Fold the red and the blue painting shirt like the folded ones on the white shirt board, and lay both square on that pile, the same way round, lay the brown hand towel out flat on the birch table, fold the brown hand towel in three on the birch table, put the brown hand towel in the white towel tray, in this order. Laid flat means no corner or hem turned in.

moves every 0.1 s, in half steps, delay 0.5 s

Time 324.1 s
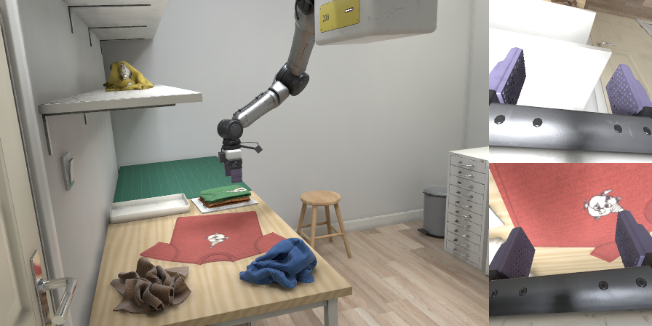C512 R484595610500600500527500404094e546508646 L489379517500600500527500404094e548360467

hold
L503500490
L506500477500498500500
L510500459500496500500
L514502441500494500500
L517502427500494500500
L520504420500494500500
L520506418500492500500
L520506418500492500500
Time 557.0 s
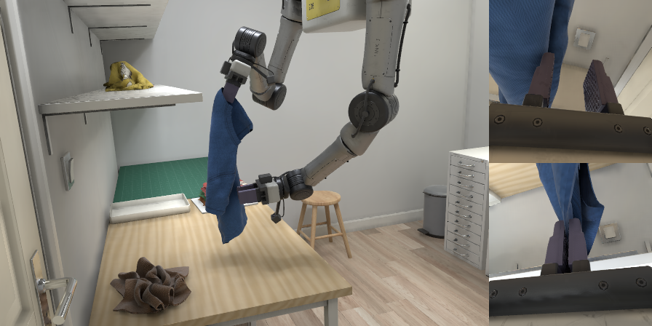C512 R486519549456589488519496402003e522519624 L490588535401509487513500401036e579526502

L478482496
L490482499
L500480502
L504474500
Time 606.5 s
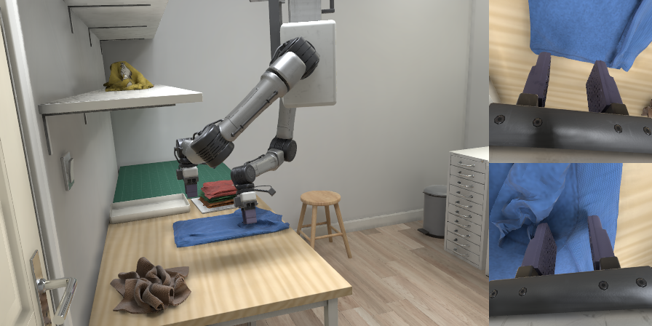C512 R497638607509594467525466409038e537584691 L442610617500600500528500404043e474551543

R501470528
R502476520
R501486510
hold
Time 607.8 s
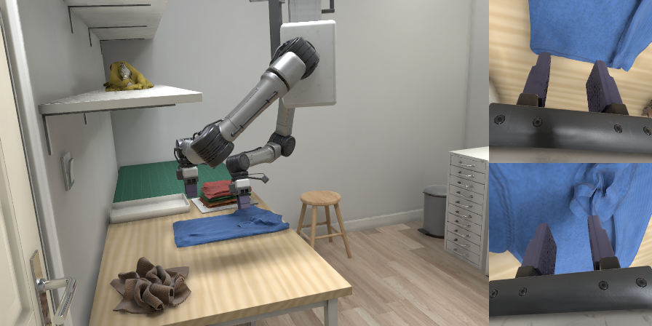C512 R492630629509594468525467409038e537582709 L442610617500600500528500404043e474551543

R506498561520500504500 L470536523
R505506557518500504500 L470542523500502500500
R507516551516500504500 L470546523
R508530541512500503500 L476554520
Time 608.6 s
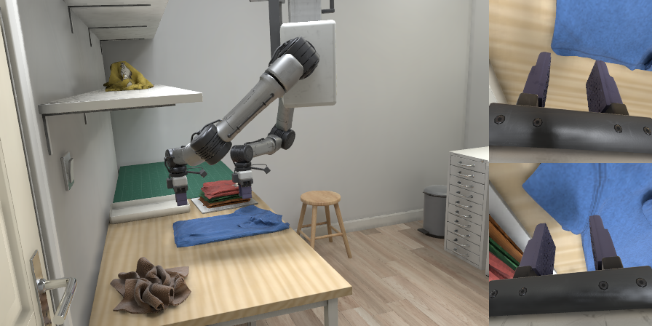C512 R493627655502600493527492404041e539576725 L430622626501600500527499404043e471552560

R502528498 L500530500
R500516500 L500516500
hold
hold
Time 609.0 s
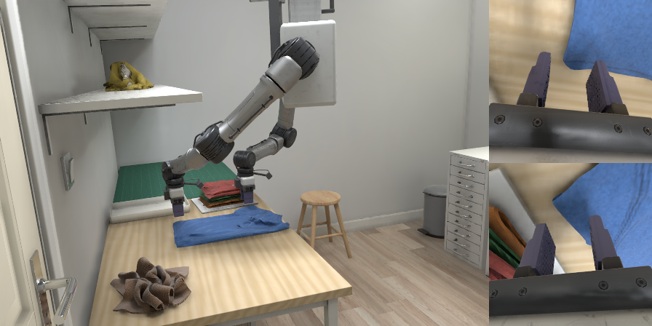C512 R494635662500600500527500404041e541575727 L426634630501600500526499404043e473555573

L500500500
hold
R500502500
R500504500 L500502500
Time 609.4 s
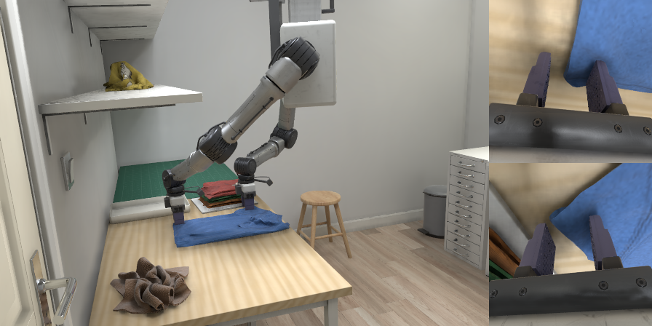C512 R495641662501600500527500404041e542576726 L425641630501600500526500404043e475556578

R500506500
R502506500
R500506500 L500502500
R500506498500500500495 L500502500500500500494
R500506498 L500500498
R502506496502500500490 L500500496500500500488
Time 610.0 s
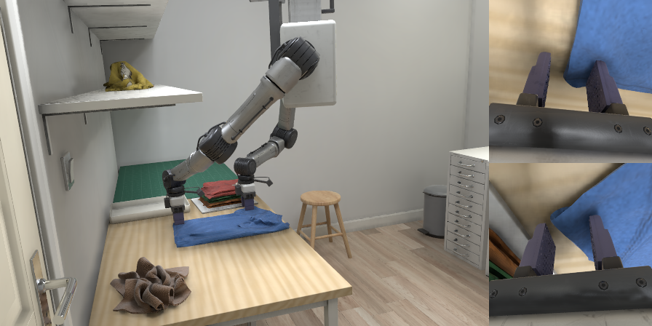C512 R495642662500600500527500404041e542576726 L425641630500600500527500404043e475556578

R503504494 L503500492
R503504494500500500492 L503500492500500500489
R502506496 L502500496
R502506496502500500494 L500502496500500500495
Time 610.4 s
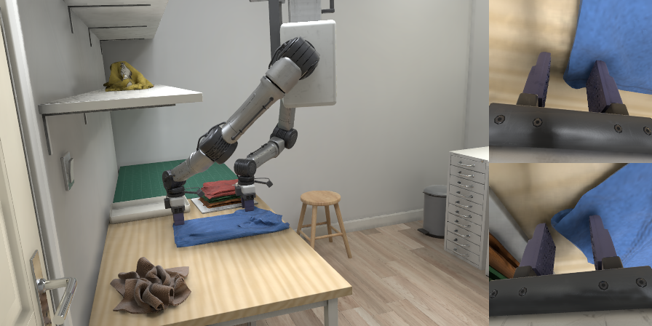C512 R495643662500600500527500404041e542576725 L425642630500600500527500404043e475556579

R505506494 L501502494
R504506496502502498495 L503502494500500500494
R505506494 L502502496
R504506496500500500495 L503504494500500500495
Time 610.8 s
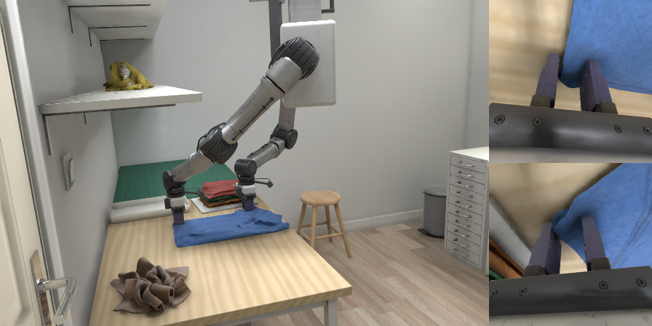C512 R495643661500600499527500404026e542576725 L426642628500600500526500404026e475557577

R505506494 L503502494
R505506494500500498496 L503502492500500500497
R505506494 L503502492
R505506494 L503504492500500500495
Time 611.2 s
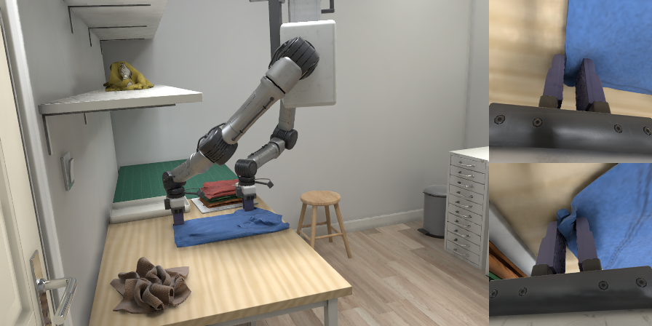C512 R495643660500600500526500404015e542577724 L426642627500600500526500404015e476557576

R505506494 L503504494
R505506492 L503504492
hold
L502506496
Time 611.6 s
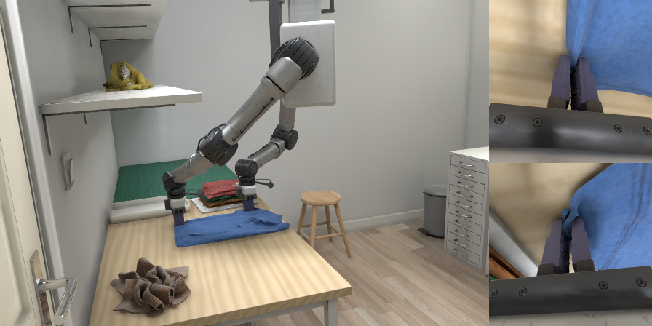C512 R495643659500600500526500404006e542577723 L426643627500600500526500404006e476557575

hold
hold
hold
hold
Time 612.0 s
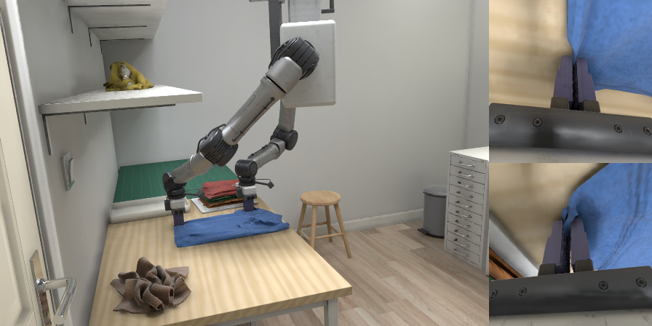C512 R496643658500600500526500404006e542577722 L426643626500600500526500404003e476558573

hold
R504496496502500500500 L504500496502500502500
R505484494504500500500 L504494496504500502500
R505470490506500501500 L503488494508498503500
R501460488508500503500 L500482496512498503500
R502456484508500503500 L501480494512500503500
R506454478510500501500 L503478490512500503500
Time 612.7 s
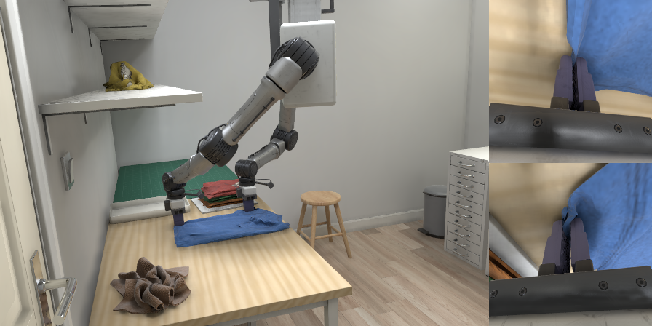C512 R496643658500600500526500404006e542578722 L426643625500600500526500404003e476558573

R509456473510500503500 L505480486514500503500
R510458463510500503500 L506480482514500503500
R512464459510500503500 L506484480514500503500
R512470457510500503500 L506486480514500503500
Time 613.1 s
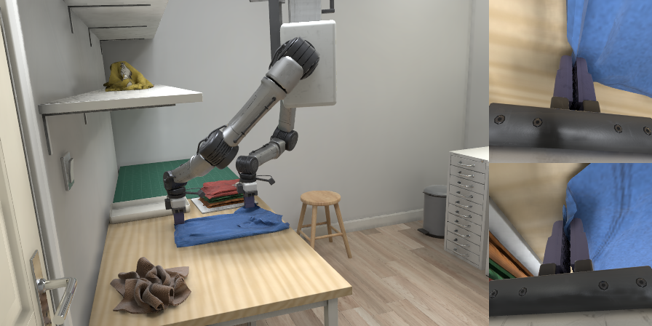C512 R496637656499600504526504404005e542578721 L427640624498600505527506404003e476558567

R513476453508500501500 L506490478514500503500
R515482449508500501500 L506490478512500503500
R515488449510500503500 L506494477512500503500
R515492449510500503500 L508496477514500503500
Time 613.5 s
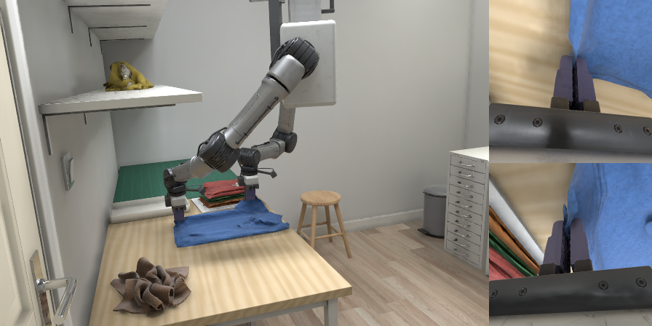C512 R498627650497599511526512404005e540580716 L428636622495599515527516405003e478559556

R515500447510500503500e489506447 L508500477514500503500
R515506447508500503500 L506502477512500505500
R513510449508500503500 L506506478514500505500
R515514451510500501500 L508506479514500503500
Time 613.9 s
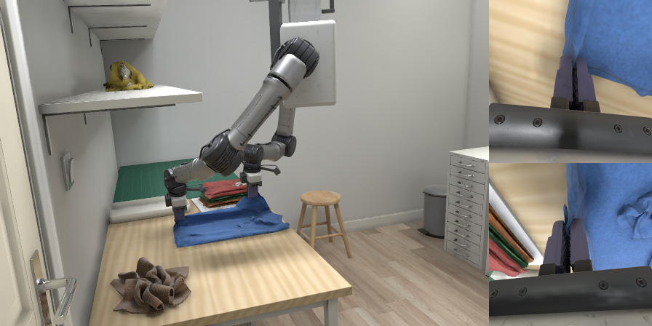C512 R501621640495598518526518405005e539583705 L429633617493597524526525407003e481559547

R515522453510500501500 L508510479514500503500
R512528455510500503500 L506514478514500503500
R512536463510500503500 L506516482516500504500e514500481
R509540471510500503500 L503518486516500506500
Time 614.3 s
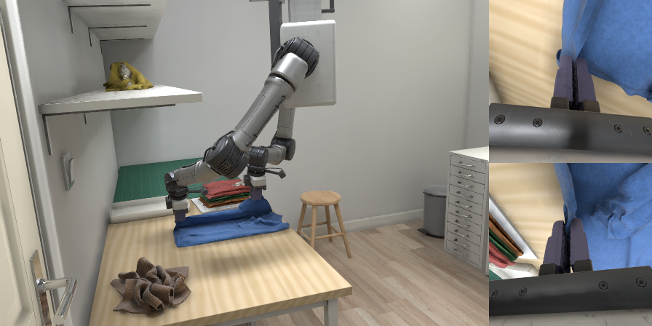C512 R504621628493597525526526407005e537584693 L430632612490594533525535410003e485560539

R506542478508500503500 L501518490514500505500
R506540484508500503500 L503518494512500503500
R505532492506500501500 L502516496510500503500
R501524494504500500500 L500512498508500503500
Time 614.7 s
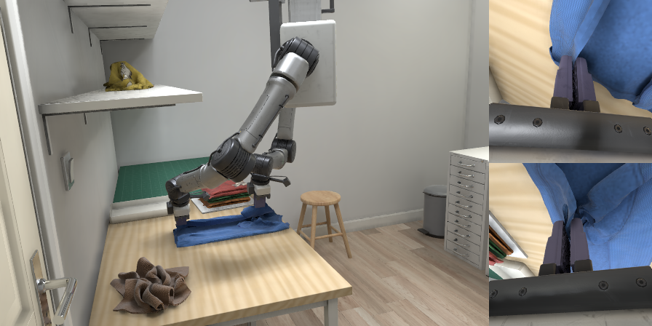C512 R507626618492594532525533409005e537584680 L432635607488589543524545414003e490561533

R500514498 L498506500
hold
hold
hold
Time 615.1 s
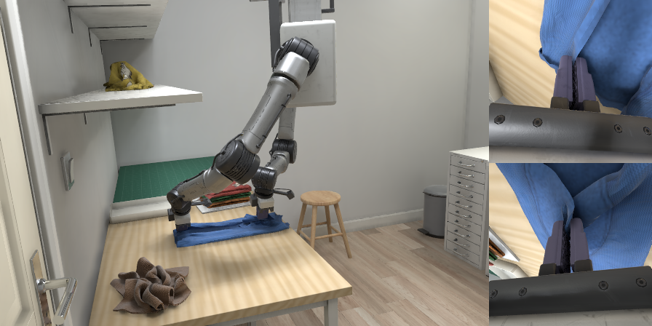C512 R509635613490591539524540412005e537583672 L433638605485584552523554419003e493562531

hold
hold
R500500498 L502500496
R500500496500500500503 L503500494500500500510
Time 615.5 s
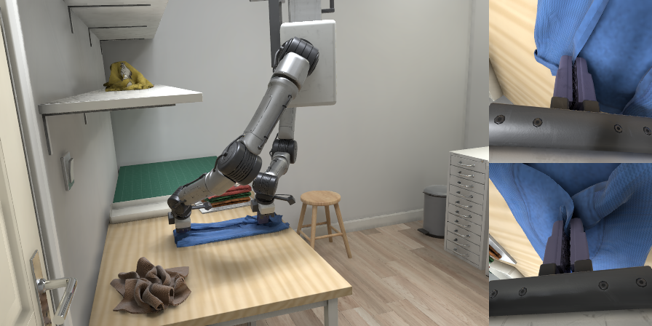C512 R509638612489591541524542413005e537583670 L433640604484582555522557421003e494563532

R500498496 L503498494500500500506
R500496498500500500509 L500496496500500500511
R500496498 L500494498
R500496498500500500516 L500494498500500500514
R500496498 L500494498
R502496498500500500507 L500494498500500500510
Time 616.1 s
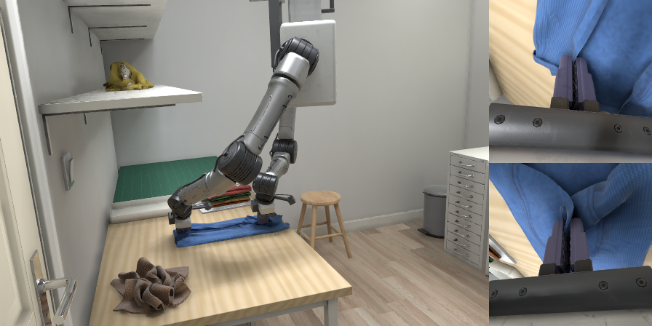C512 R509638611489591541524542413005e537583670 L433640603484582555522557421003e494562531

R502496498 L500494498
R500496498 L502496498
hold
R500498500 L500498500
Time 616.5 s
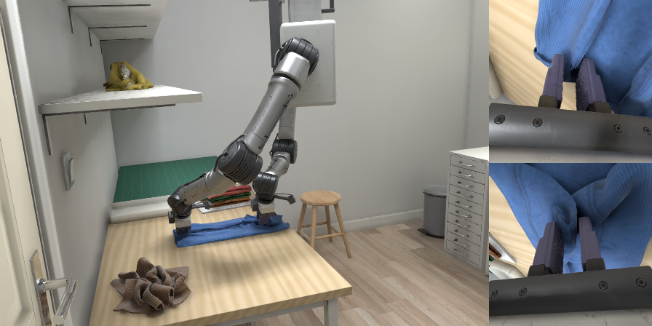C512 R509637611489591541524542413021e537583670 L433639603484582555522557421021e494562530

hold
hold
R501482494496500500503 L503484492494500497503
R503464488492498499506 L504468484490502497507
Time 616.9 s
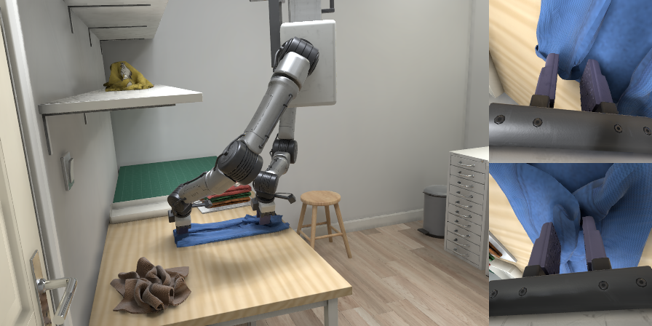C512 R509636611489591541524542413028e537583669 L433638602484582555522557421028e494562529

R504456484490496497500e495502508 L504458476484504496500
R503456486488496497507e493502509 L507456475480506496500
R502464496488490495500 L510460479482516500500
R502474504491484493500 L516468483485524505500
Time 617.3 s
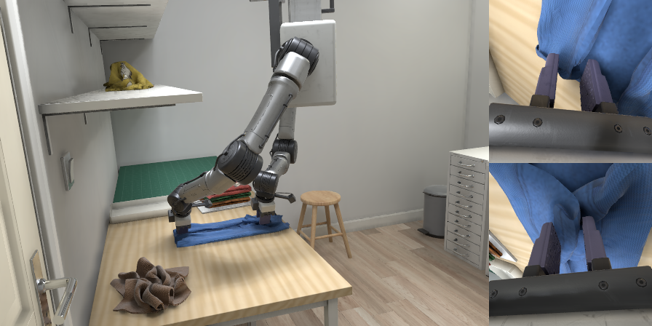C512 R509636611489591541524542412028e537583669 L433637602484582555522557421028e494561529

R501480512493480493500 L523474486487528505500
R498482516493480493503 L527476487487528505503
R500484520493480493500 L533478491487528507500
R500486522493482493500 L537482494487528507504
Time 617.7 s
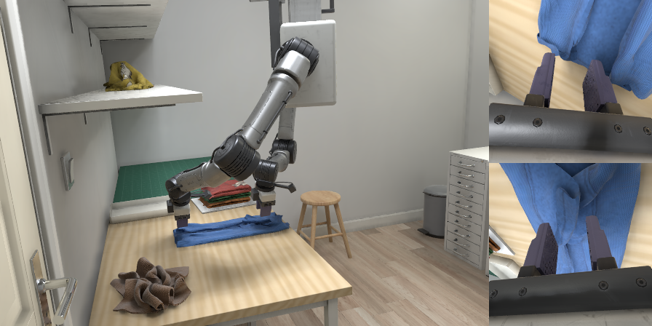C512 R510626607490594532528534410035e537583671 L435628597488589544520546413035e492557523

R501490526493482493500 L539484496487528505500
R499490528493480493500 L541486496485528505500
R499492528493480493500 L542486500485528507500e495486489
R501492528493482493503 L544490502487528507500
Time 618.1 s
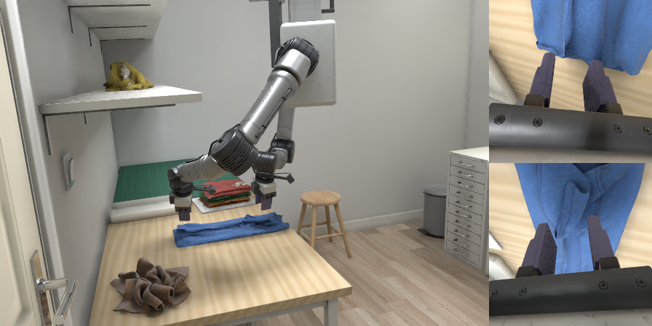C512 R510622610491597525542526413038e535584677 L440622594493593537499537407035e491552518

R503494528493482493500 L542492502487528505500
R503496526493480493504 L542494502487528505504
R501496526493480493500 L540494506487528505500
R502496524493480493500 L539496508487530505500
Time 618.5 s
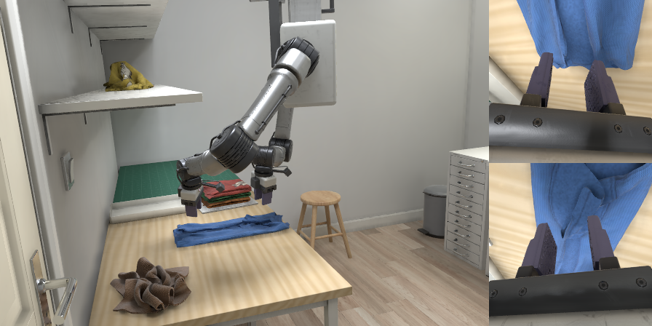C512 R510619616493598518556518419038e534584685 L449618593495596529477527406039e491549514

R504498524494480495500 L537496510490530503500
R504498524498478498500 L537498508492530501500
R506498523498478498500 L537498508494530501500
R506498523496478498503 L535498507494530501500
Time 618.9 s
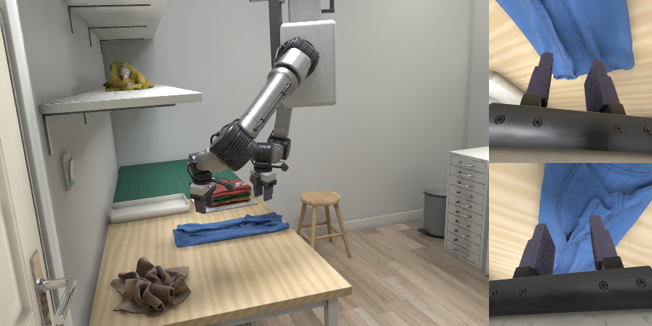C512 R511618622496599511568511428042e532583694 L458617594496598520456516412039e491547513

R505498527496478498500 L537498510492530499500
R505498527498478498500 L539498512492532499503
R508498525498478498500 L541498510494532501500
R508498523496478498500 L543498508494530501500e489500511
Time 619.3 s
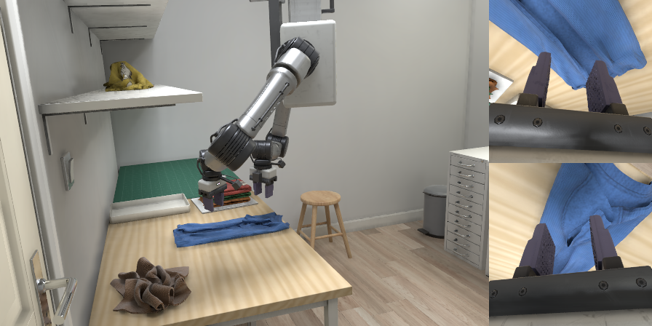C512 R512617627497600507579506439042e531582702 L466616596497599514437509423043e490547514

R510498523496478500500 L545498510492530499500
R508498523498478500500e487484531 L545498512492530499500
R510500523498480498500 L551500513494530501500
R512500521498480498500 L553500513494530501500
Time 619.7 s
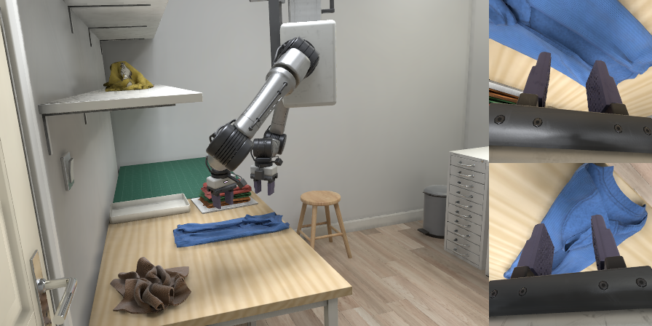C512 R513617633498600504589504454045e529580710 L475615598499600509420505440043e489548516

R512502521498480498500 L561502516494530499500
R512502519498482498500 L564504520496530500500
R512504519500484500500 L572506525500530500500
R514506517500486500500 L577510530500528500500
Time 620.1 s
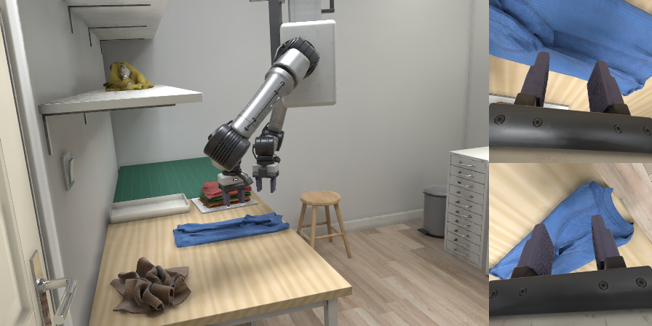C512 R515616638498600502595502469045e527577717 L485615600500600503408501460046e486548519

R515508515500488500500 L579512532500526500500
R513508515500488500500 L574512529500524500500e508532545
R511508511500490500500 L560510522500518500500
R507506507500494500500 L541506516500512500500
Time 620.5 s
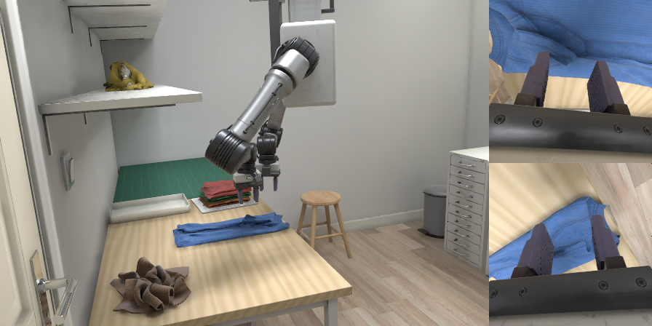C512 R518617643500600500599500483045e526574723 L499616604500600500402500482046e486552524

L521504508
L506502503500502500500
hold
hold
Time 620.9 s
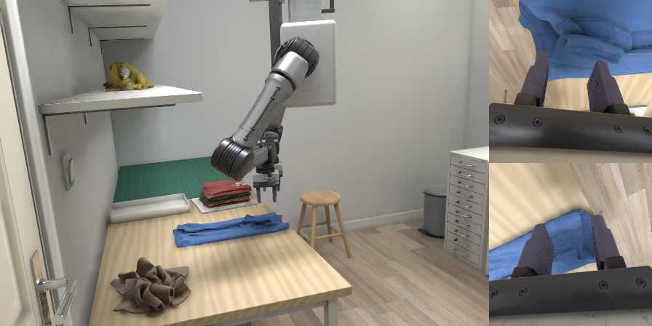C512 R521618646499600500600501493045e526572727 L515618610500600500400500502046e489560533

B500500501
B500500510
B500500525
B500500542
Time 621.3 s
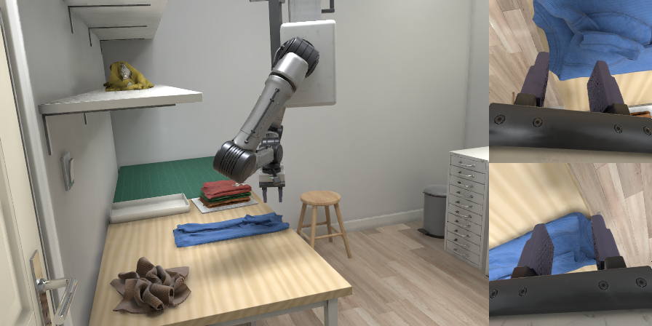C512 R521619647499600500600501495045e527572728 L519619612499600500400499506046e490562536

B500500555
B500500563
B500500564
B500500561
B500500551
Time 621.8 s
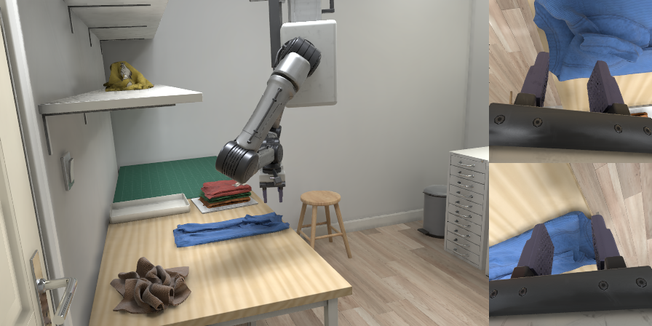C512 R521619646499600500600501498045e523572727 L520619611500600500400500502046e493562534

B500500536
B500500518
hold
hold
